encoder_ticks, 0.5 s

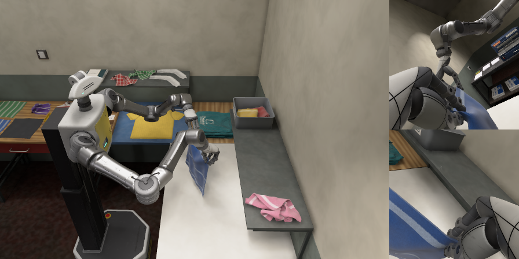R joints 69 48 -56 106 65 -75 47, 692 -104 378, -13 2 -99, 91 40 -11, 0, tips 17 41 135, 26 54 136, 4 53 136, -11 51 132. L joints 33 35 -10 121 82 -68 -19, 607 98 403, 21 -50 -84, -24 80 -54, 0, tips 18 -45 134, 28 -57 136, 5 -58 135, -11 -54 129. Torso joints 843. Base. Camera 633 -1286 1485, -1 80 -61, 100 1 0
2837,2598,1410,3250,2791,1189,2581,0,17,41,135,26,54,136,4,53,136,-11,51,132,2429,2452,1933,3422,2979,1278,1829,0,18,-45,134,28,-57,136,5,-58,135,-11,-54,129,843,0,0,2048

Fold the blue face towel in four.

2856,2592,1391,3256,2742,1157,2621,0,21,76,118,20,34,126,5,42,130,-11,52,131,2407,2435,1936,3405,2951,1308,1842,0,21,-76,118,21,-37,126,5,-48,130,-11,-54,129,843,0,0,2048
